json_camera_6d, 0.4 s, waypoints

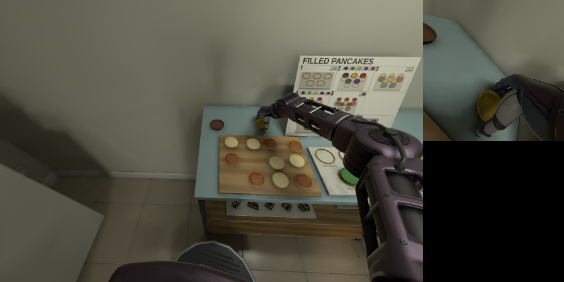R 226 -79 703, 0 63 78, -11 -77 62, 75, tips 12 -4 104, 18 83 105, 3 83 105, -11 83 103, -23 82 89. Base. Camera 507, 0 -63 -78
{"arm": {"position": [0.226, -0.079, 0.703], "rotation": [-0.994, 0.082, -0.068, -0.107, -0.773, 0.625], "gripper": 0.075, "thumb": [0.012, -0.004, 0.104], "index": [0.018, 0.083, 0.105], "middle": [0.003, 0.083, 0.105], "ring": [-0.011, 0.083, 0.103], "little": [-0.023, 0.082, 0.089]}, "base": [0.000, 0.000, 0.000]}

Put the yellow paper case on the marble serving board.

{"arm": {"position": [0.226, -0.079, 0.703], "rotation": [-0.994, 0.083, -0.068, -0.107, -0.773, 0.625], "gripper": 0.062, "thumb": [0.012, 0.003, 0.104], "index": [0.018, 0.077, 0.105], "middle": [0.003, 0.078, 0.105], "ring": [-0.010, 0.078, 0.102], "little": [-0.023, 0.077, 0.091]}, "base": [0.000, 0.000, 0.000]}
